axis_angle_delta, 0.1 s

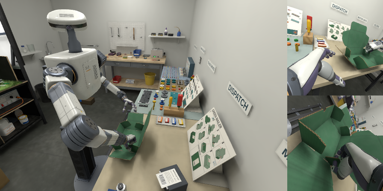R 403 -121 43, 38 -1 -93, 1 100 -1, 0, tips 17 36 105, 19 50 107, 6 46 61, -10 44 55, -22 42 51. L 277 273 71, 14 -83 -55, -97 0 -25, 96, tips 15 11 123, 21 -104 125, 4 -105 125, -13 -105 122, -28 -103 102. Base. Camera 592 -765 812, -15 87 -47, 98 17 1

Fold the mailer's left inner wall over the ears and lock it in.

right position: 0.3 -0.2 -0.6; rotation: -0.21 0.70 -0.69 0.2; thumb: 0.4 2.2 -1.5; index: 0.5 -2.0 -1.7; middle: 0.0 0.0 0.1; ring: 0.0 0.0 0.0; little: 0.1 -0.1 0.1
left position: -0.4 -0.7 -1.1; rotation: -0.72 0.69 -0.01 2.5; thumb: 0.0 0.0 0.0; index: 0.0 0.0 0.0; middle: 0.0 0.0 0.0; ring: 0.0 0.0 0.0; little: 0.0 0.0 0.0
base: 0.0 0.0 0.0
